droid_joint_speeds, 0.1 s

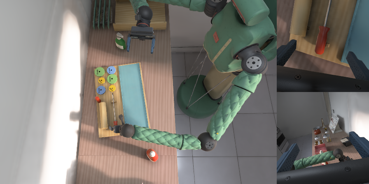R joints 85 43 -53 121 -106 39 27, 708 8 655, 47 88 -7, 88 -47 -1, 110. L joints 59 36 -54 79 -107 74 -75, 978 215 100, 27 -39 -88, -90 22 -37, 110. Torso joints 922. Base. Camera 875 544 1607, -8 -33 -94, -93 37 -5

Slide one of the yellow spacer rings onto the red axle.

[-0.02, 0.04, -0.03, 0.02, -0.04, 0.09, 0.07, 0.36, 0.02, 0.00, -0.04, 0.02, -0.10, 0.02, 0.12, 0.36, 0.000, 0.000, 0.000, 0.00]
